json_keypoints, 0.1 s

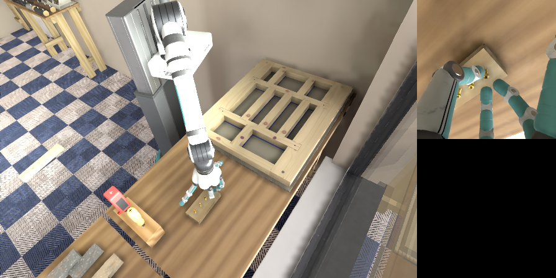R 417 -512 63, 0 0 -100, 94 -34 0, 20, tips 0 -18 147, 113 -37 129, 10 14 147, -11 15 147, -113 -37 129. Base. Camera 664 -886 900, -32 55 -77, 92 37 -11
{"arm": {"points": [416.6, -512.2, 182.7, 398.0, -505.5, 62.6, 435.4, -519.0, 62.7], "thumb": [0.0, -17.8, 146.7], "index": [113.2, -36.7, 128.8], "middle": [10.4, 14.4, 146.7], "ring": [-10.7, 14.6, 146.8], "little": [-113.1, -36.8, 128.9]}, "base": [0.0, 0.0, 0.000]}

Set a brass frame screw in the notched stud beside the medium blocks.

{"arm": {"points": [416.5, -512.3, 170.4, 398.0, -505.6, 50.4, 435.3, -519.0, 50.4], "thumb": [0.0, -17.3, 146.4], "index": [113.2, -36.3, 128.8], "middle": [10.3, 14.4, 146.7], "ring": [-11.4, 15.0, 146.6], "little": [-113.2, -36.5, 128.8]}, "base": [0.0, -0.2, 0.000]}
